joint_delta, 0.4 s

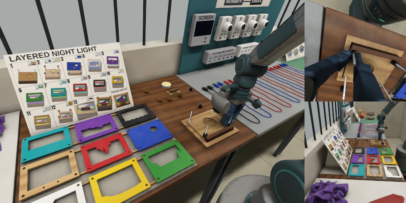R joints 9 8 134 6 40 -31, 374 -38 32, -3 8 -100, -28 96 8, 14. Torso joints 30. Base. Camera -65 399 503, 78 -21 -59, -22 -97 5

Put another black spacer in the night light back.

R500501503501495499510 B500500500
